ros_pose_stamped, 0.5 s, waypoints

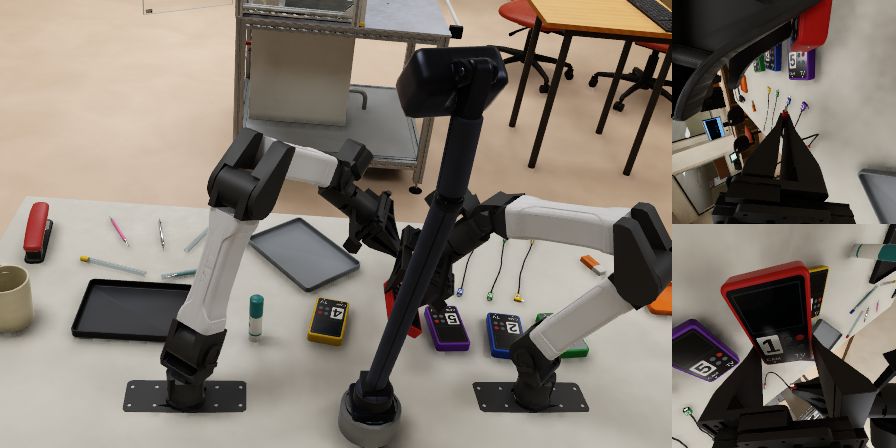R 208 -78 102, 30 48 -82, 3 86 51, 65. L 314 -87 118, -17 -82 -55, 25 51 -82, 5. Camera -826 225 967, 82 -13 -56, -9 -99 10
right_pose: {position: {x: 0.2076, y: -0.0784, z: 0.1019}, orientation: {x: 0.055, y: 0.953, z: 0.261, w: 0.140}}
right_gripper: {position: 0.0645}
left_pose: {position: {x: 0.3136, y: -0.0867, z: 0.1176}, orientation: {x: -0.150, y: -0.869, z: 0.472, w: 0.014}}
left_gripper: {position: 0.0055}

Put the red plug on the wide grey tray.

right_pose: {position: {x: 0.2002, y: -0.0804, z: 0.0986}, orientation: {x: 0.054, y: 0.956, z: 0.259, w: 0.125}}
right_gripper: {position: 0.0598}
left_pose: {position: {x: 0.3182, y: -0.0877, z: 0.1193}, orientation: {x: -0.151, y: -0.869, z: 0.472, w: 0.004}}
left_gripper: {position: 0.0007}
